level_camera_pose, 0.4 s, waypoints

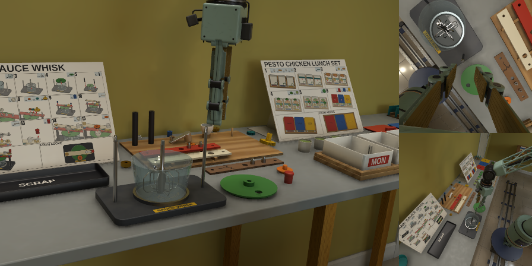R 54 235 1000, -2 100 0, 23 0 97, 44. Base. Camera 1303, 2 28 96, 100 -6 0
R514559500498600500523500597044 B500500500

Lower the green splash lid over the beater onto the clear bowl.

R536591510500600500554500584044
